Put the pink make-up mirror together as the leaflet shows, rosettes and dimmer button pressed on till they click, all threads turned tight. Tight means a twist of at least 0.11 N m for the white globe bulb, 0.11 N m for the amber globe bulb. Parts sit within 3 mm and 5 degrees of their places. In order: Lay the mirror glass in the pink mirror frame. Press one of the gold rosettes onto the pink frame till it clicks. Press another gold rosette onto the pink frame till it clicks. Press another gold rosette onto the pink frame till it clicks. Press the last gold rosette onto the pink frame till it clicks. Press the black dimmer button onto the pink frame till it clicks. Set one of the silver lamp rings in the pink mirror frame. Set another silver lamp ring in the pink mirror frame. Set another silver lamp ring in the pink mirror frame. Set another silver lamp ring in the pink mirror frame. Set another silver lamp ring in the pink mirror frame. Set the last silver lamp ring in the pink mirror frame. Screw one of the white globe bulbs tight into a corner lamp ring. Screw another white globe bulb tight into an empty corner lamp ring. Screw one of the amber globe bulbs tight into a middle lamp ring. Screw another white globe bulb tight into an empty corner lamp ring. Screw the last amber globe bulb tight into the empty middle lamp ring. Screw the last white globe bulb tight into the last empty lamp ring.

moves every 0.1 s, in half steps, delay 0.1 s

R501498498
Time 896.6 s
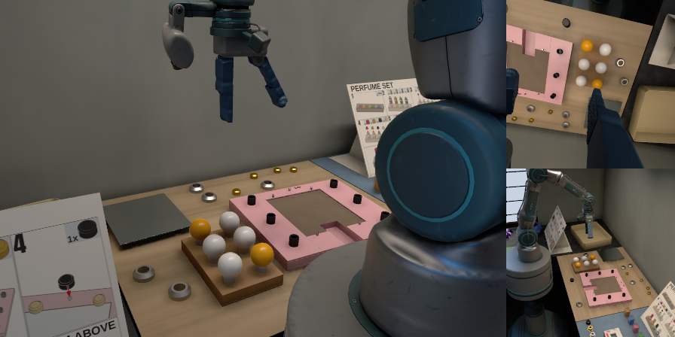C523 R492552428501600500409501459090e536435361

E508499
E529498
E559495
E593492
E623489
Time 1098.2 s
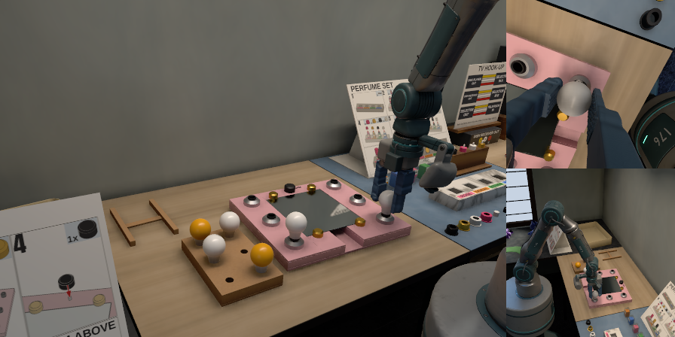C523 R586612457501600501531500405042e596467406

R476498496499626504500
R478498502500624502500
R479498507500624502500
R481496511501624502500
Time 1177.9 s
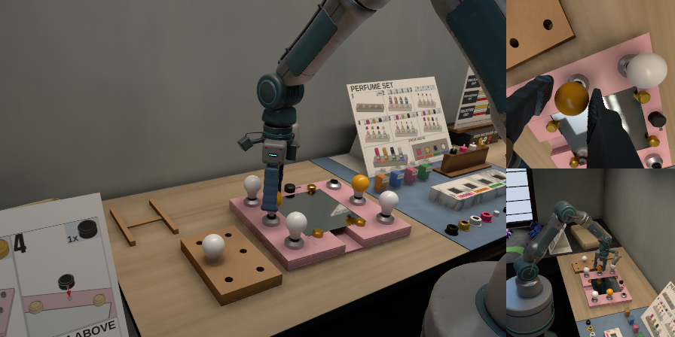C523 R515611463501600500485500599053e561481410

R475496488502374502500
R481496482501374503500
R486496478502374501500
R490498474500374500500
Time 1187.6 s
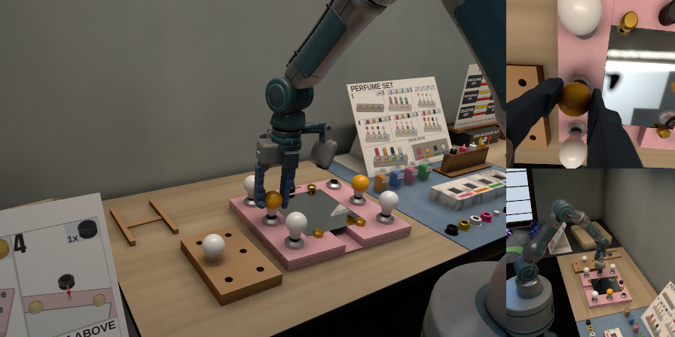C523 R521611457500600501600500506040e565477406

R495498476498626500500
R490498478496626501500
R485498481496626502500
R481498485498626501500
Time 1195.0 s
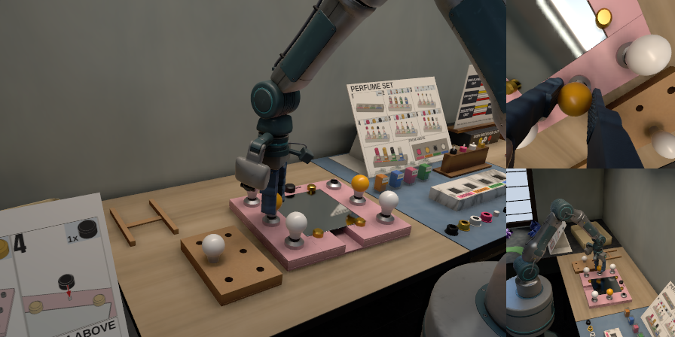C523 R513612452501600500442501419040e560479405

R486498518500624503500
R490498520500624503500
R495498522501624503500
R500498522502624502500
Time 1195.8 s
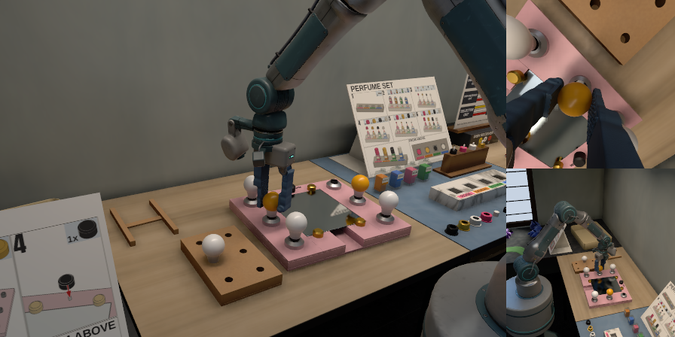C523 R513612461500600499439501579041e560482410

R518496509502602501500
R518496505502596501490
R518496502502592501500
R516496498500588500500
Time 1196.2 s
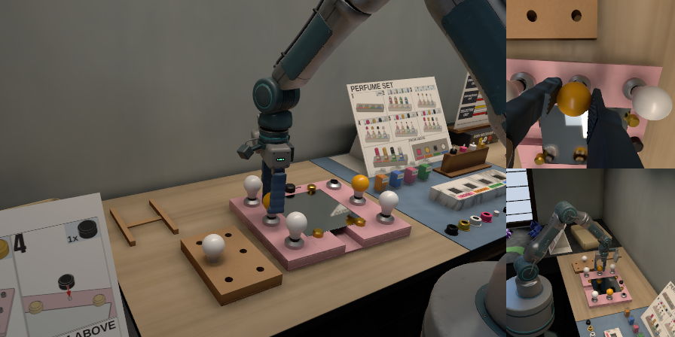C523 R516612462500600500494500600041e561481410

R516496498500588500500
R515496496500570500500
R510496497500540500500
hold
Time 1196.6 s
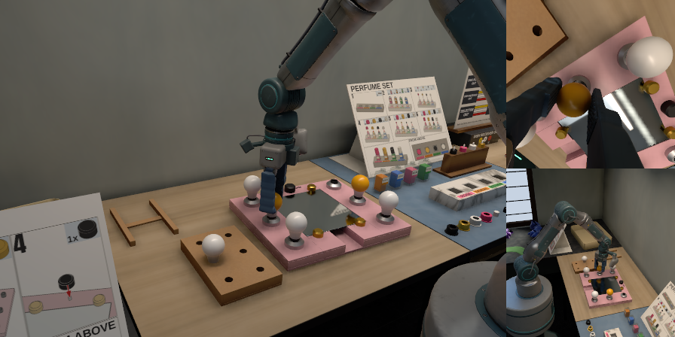C523 R518612461500600500544500590041e563480410

hold
hold
R502496504501500502515
hold
hold
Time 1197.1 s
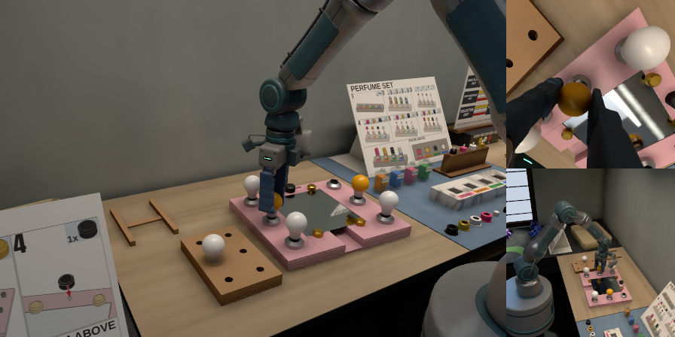C523 R518613461500600499546501589041e563480410

hold
hold
hold
hold
hold
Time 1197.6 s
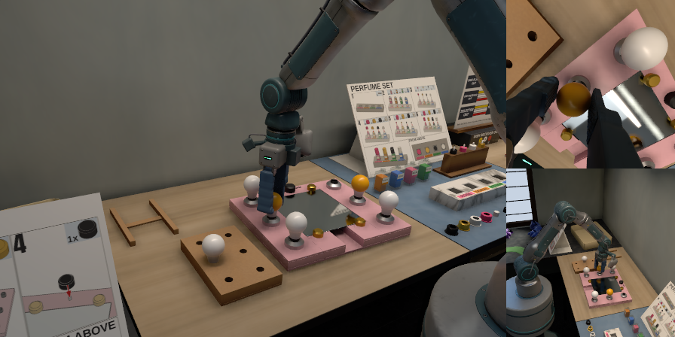C523 R518612462500600500546500589056e563480410

R504496498
hold
hold
hold
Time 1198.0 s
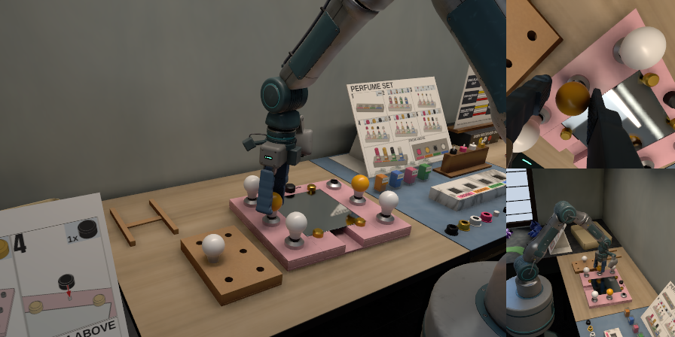C523 R519612462500600500546500589056e563480410

R501498497
R501498497500500500478
R501498497
hold
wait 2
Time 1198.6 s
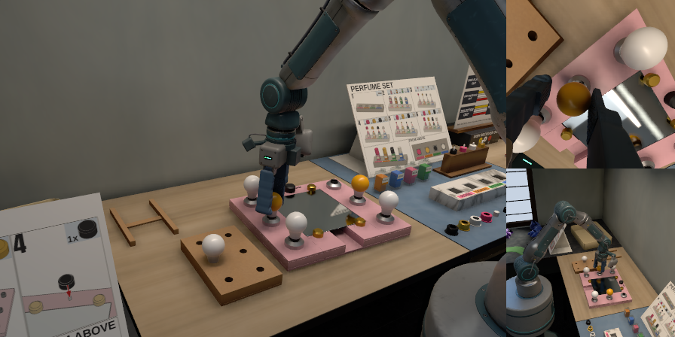C523 R518612462500600500546500589055e563480410

hold
hold
hold
hold
R503498501502500499490
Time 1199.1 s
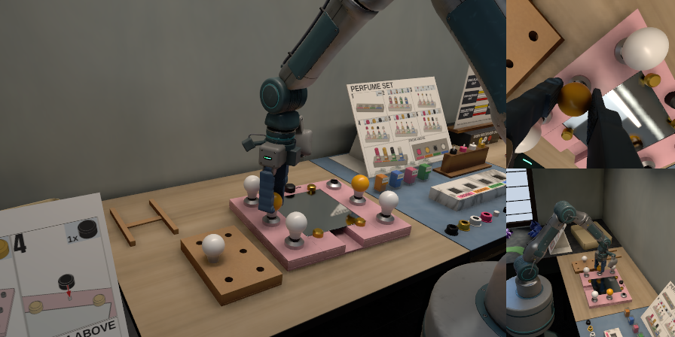C523 R518612461500600500546500589041e563480410

hold
hold
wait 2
R503498501500500500513
hold
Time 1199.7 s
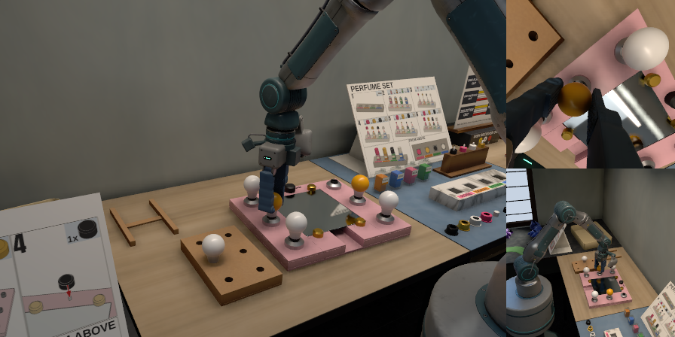C523 R518612461500600499546500589041e563480410

hold
hold
hold
hold
R496496502500472500500
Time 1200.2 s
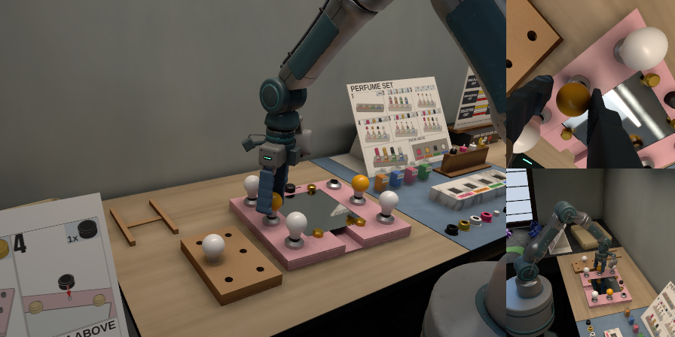C523 R518612462500600500546500589054e563480410

R489496508501426502500
R482498508501388502500
R478498502502376499500
R476496493502374500500
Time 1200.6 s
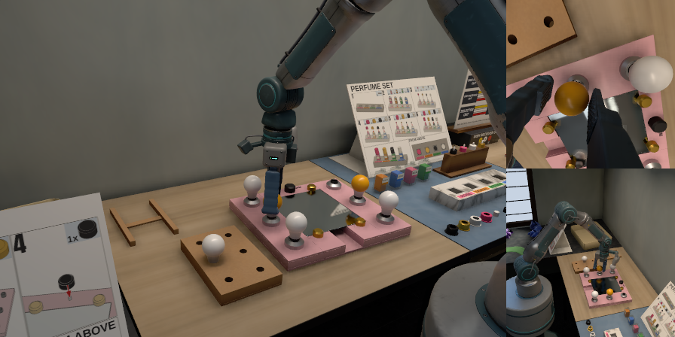C523 R516612463500600500492500600054e561482411

R476496485500374502500
R483498484499390502500
R493498485500418500500
R502498487501450501480
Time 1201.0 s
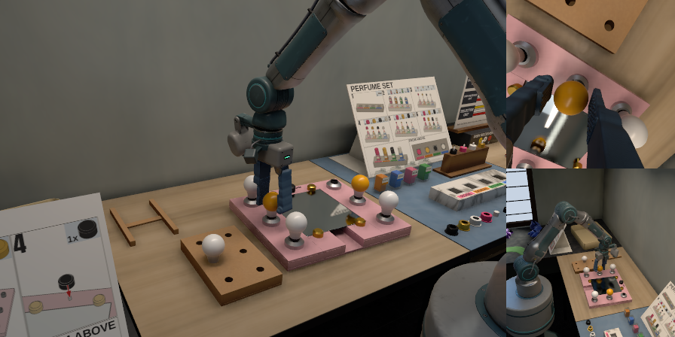C523 R511612461500600500422500563054e559482409

hold
hold
hold
R500496500500500500500
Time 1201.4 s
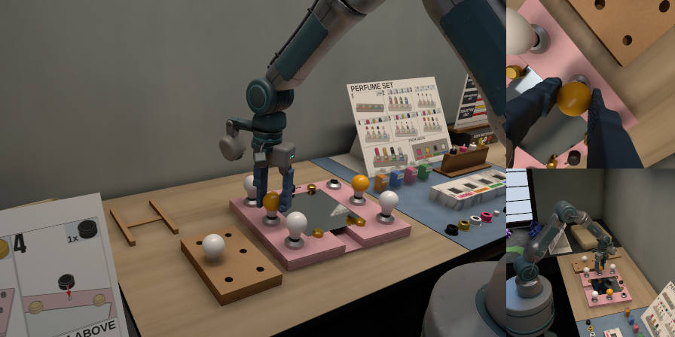C523 R511612459500600500413500550042e559482409

hold
R504496502500524500500
R508496509500568500500
R515496512498596501500
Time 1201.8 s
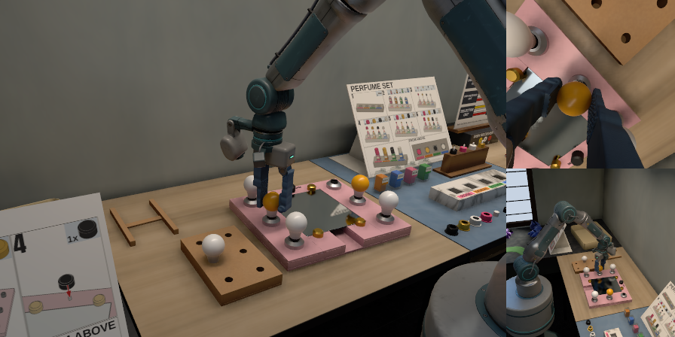C523 R512612460500600500424500565042e559482409

R515496511498598501500
R515496507500592500500
R516496504501590498500
R518496503500588500500
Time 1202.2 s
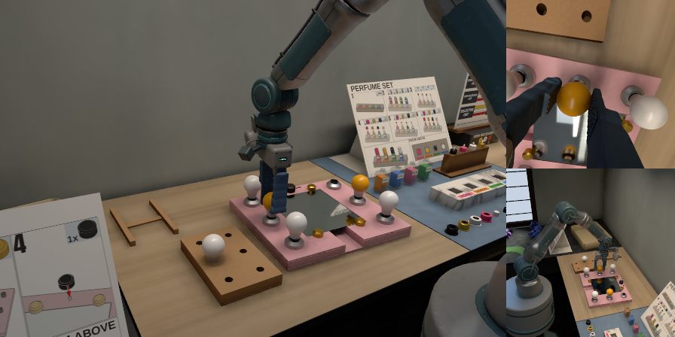C523 R515612462500600500479500598042e561482410

R518496502500586500500
R514496501500570500500
R508496499502538500500
hold
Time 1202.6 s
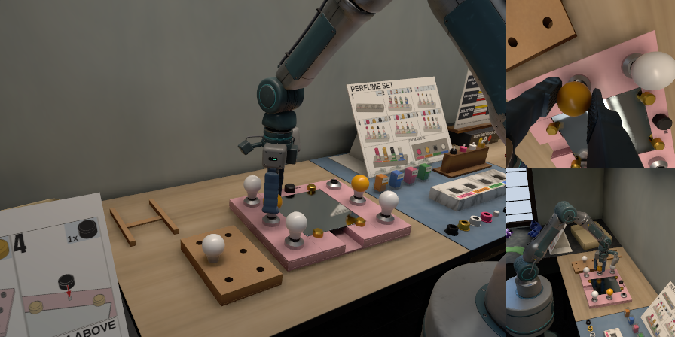C523 R517612462500600500524500597042e562481410

hold
R502496501500504500514
R503496503
hold
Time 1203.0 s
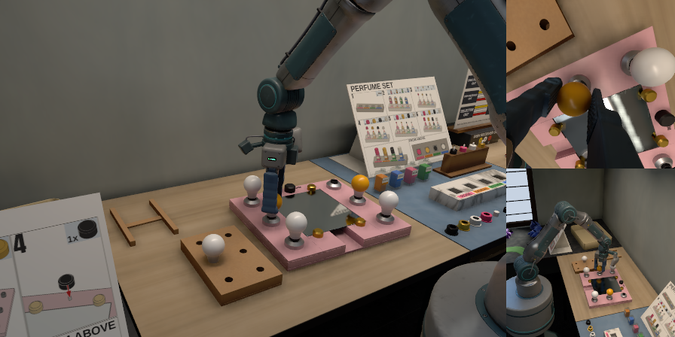C523 R517612462500600500525500597055e562481410

hold
hold
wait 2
R502464499
R501430498501498502500
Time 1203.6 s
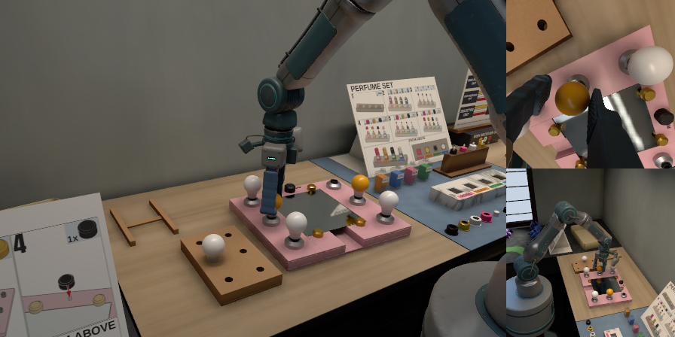C523 R517611463501600500526500597056e563480410

R498408494501496502500
R493412487500490500506
R477428475500476500500
R461446458500460500500
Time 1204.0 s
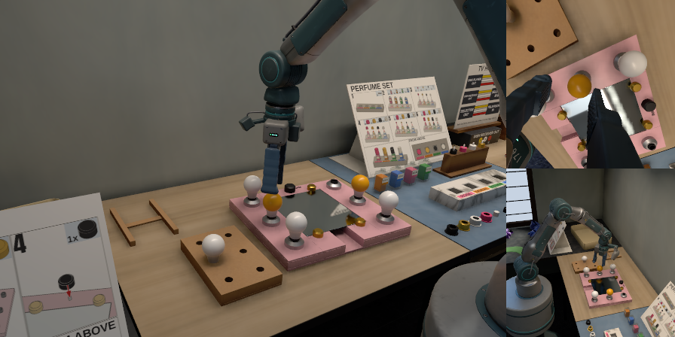C523 R515593460500600500518500598062e568473402

R444470435500442498500
R430486420500428500500
R421496411500420500500
R419498410500418502500
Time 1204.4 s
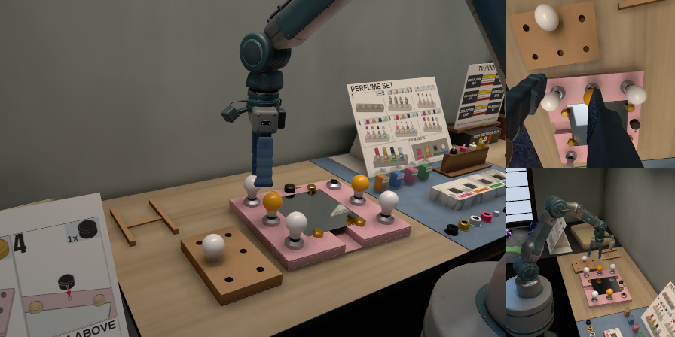C523 R504590448500600501478500597062e563472395

R419498410497418501500
R423500412497420501500
R430508421499428502500
R443520435499440501500
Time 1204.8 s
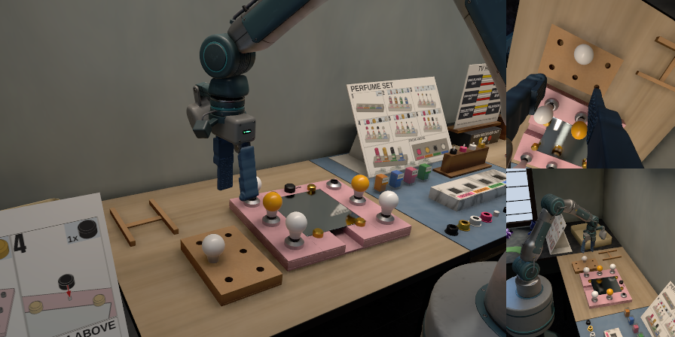C523 R485590428501600500424500565062e555474388

R465542459498460501500
R484560480498480501500
R496560493
R501546497
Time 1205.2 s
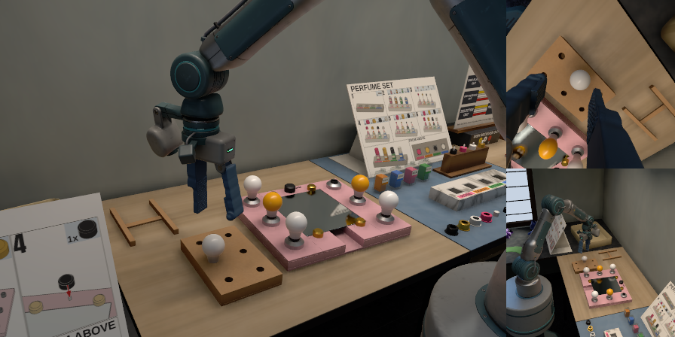C523 R480600423501600500413501549062e548479388

R503524498
hold
hold
hold
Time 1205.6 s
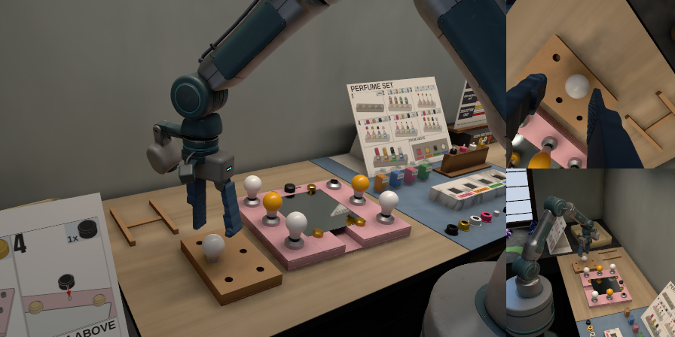C523 R480605422500600500413501550062e547480389

R502516503
R502536503
R502548503
R503544501501500502500
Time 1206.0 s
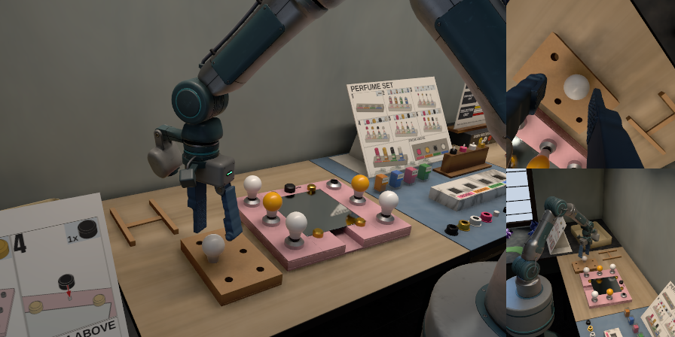C523 R480610423501600500413501550062e544483391

R503536501
R502526499
R503512498
R507502496
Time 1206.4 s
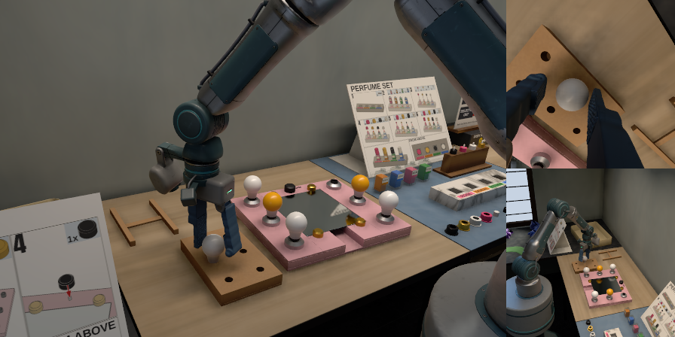C523 R480617423500600500413500550062e541486392

hold
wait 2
R502496499500500500472
hold
hold
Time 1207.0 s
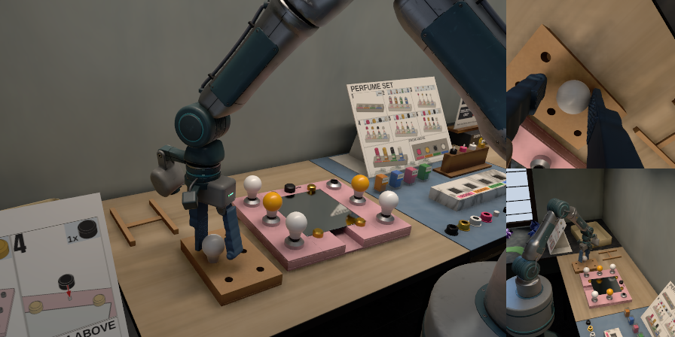C523 R480617423500600500413500550062e542485392

R502498499
hold
hold
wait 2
R502466499500500500490
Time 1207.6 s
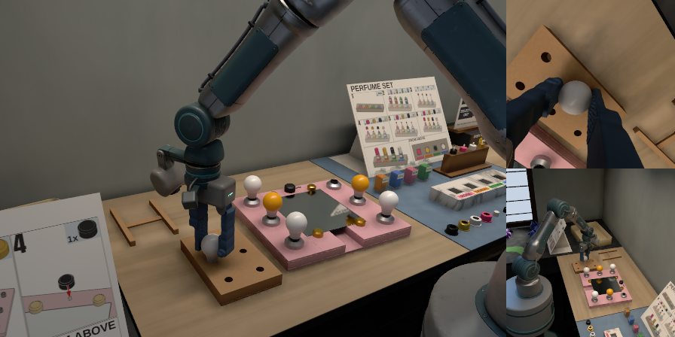C523 R480617423500600500413500550041e542486392

R502432499
R504406500
R508406502500496500500
R513414511500488500500
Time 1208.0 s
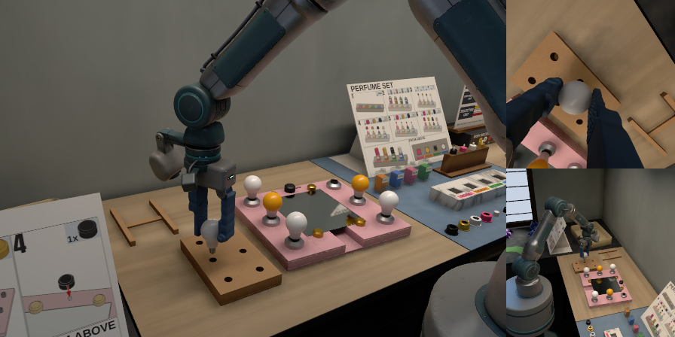C523 R481604423500600500413500549041e549478389

R523428521500478500500
R543448539500462500500
R561464555500446500500
R575482568500432500500
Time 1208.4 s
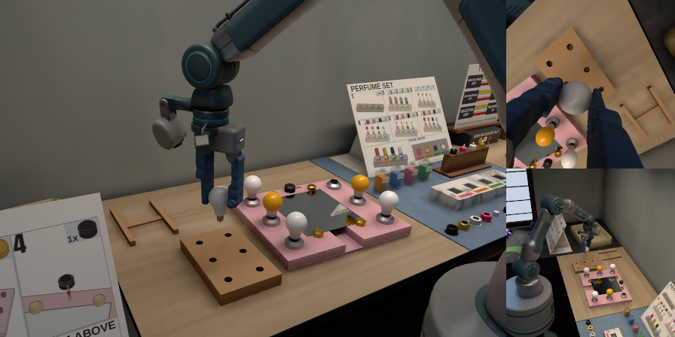C523 R488590430499600500403499525041e557473389

R582492576500424500500
R587498580502420498500
R587496581502418498500
R587496580502418498500
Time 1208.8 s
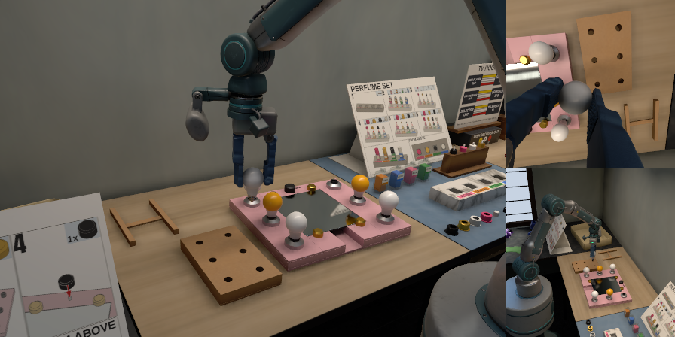C523 R503590444500600500403499477041e565471395

R588498582502418501500
R587498582502420501500
R588498581501420498500
R586498580501418499500
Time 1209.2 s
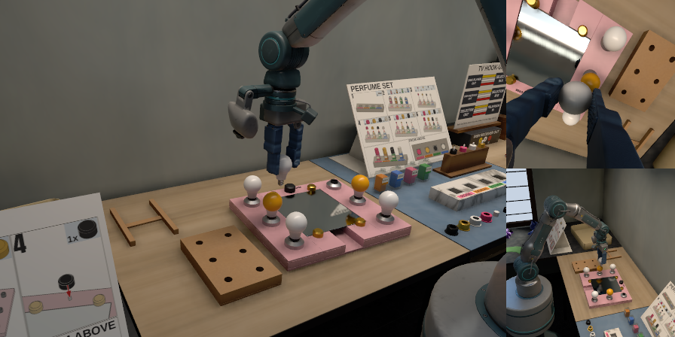C523 R520590461499600499431499428041e573471402

R585498580502418499500
R587498581502418499500
R587496581504420498500
R585496581504420499500
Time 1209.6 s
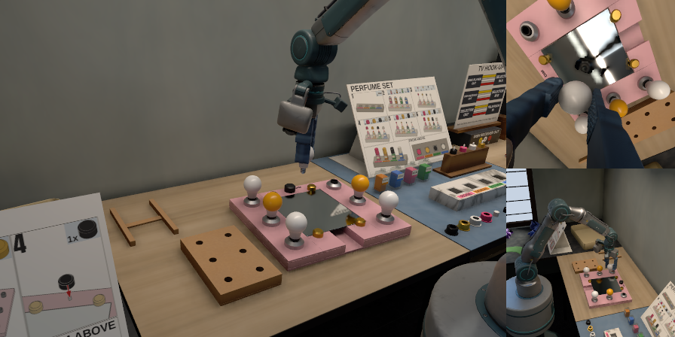C523 R540590480500600499489499401041e579473409

R586498581502418500500
R586498580502418500500
R583500580502422498500
R571510566503432499500
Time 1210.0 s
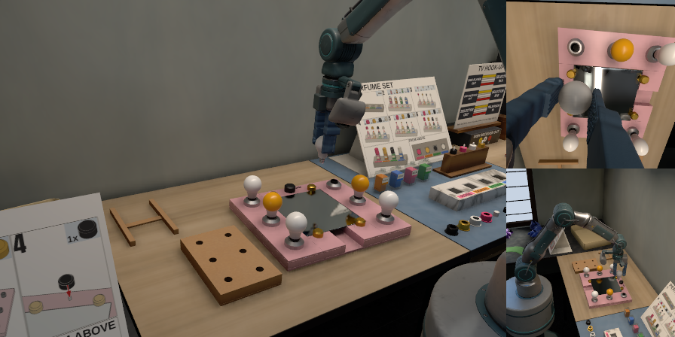C523 R558590496499600499544500410041e585477418

R553526551503446499500
R533548531503468499500
R515562514501486498500
R503560503501496498500
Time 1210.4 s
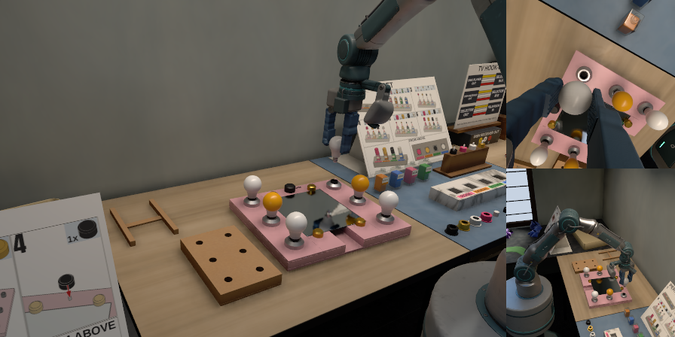C523 R566597504500600499566500424041e587483426

R498546499
R500522497
hold
R500498497
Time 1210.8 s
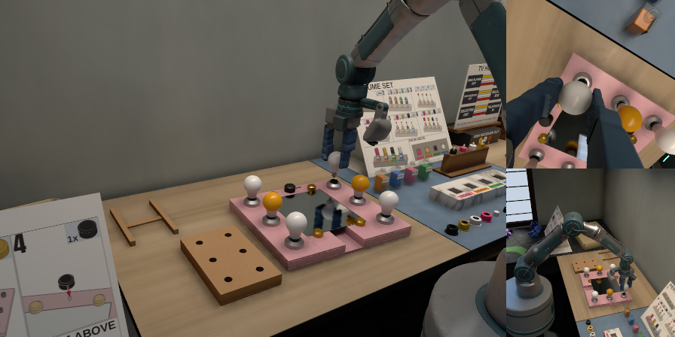C523 R566605504500600500566500425041e587485429

hold
hold
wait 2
R499496499
hold
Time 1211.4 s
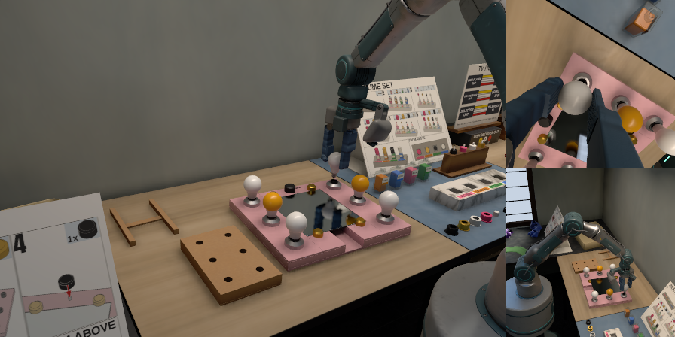C523 R566605504500600500566500425041e586485429

hold
R500498497
hold
R501500496
R504502496
R505506494
R504512496
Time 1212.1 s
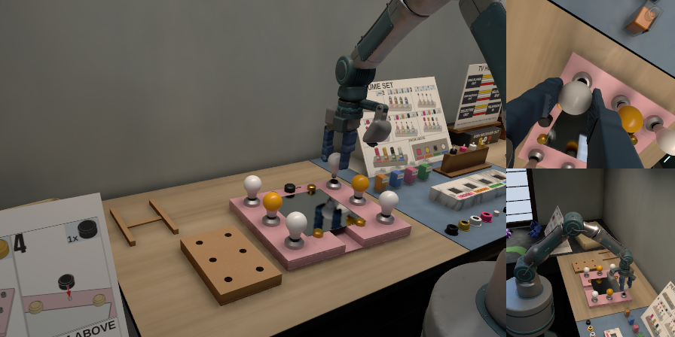C523 R566606504500600500566500425041e587485429

R501516496
R500518497
R499512499
hold
